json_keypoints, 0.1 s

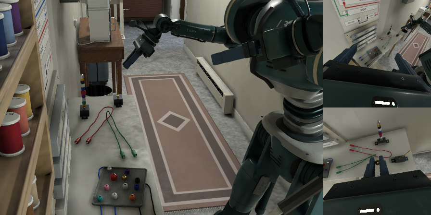R 383 -536 210, 67 -5 -74, -10 -100 -2, 14. L 339 227 486, 46 -77 -43, -88 -48 -9, 110. Base. Camera 701 879 719, -28 -86 -43, -95 30 2
{"right": {"points": [302.7, -530.2, 298.6, 385.0, -519.7, 210.2, 381.7, -553.1, 209.6]}, "left": {"points": [283.0, 320.2, 537.2, 281.6, 196.3, 479.9, 395.4, 258.1, 491.1]}, "base": [0.0, 0.0, 0.000]}

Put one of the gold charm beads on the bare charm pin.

{"right": {"points": [298.7, -549.2, 301.7, 380.9, -554.2, 213.1, 373.3, -583.2, 212.8]}, "left": {"points": [282.9, 320.2, 537.1, 281.5, 196.3, 479.9, 395.3, 258.1, 491.1]}, "base": [-0.1, 0.2, 0.000]}
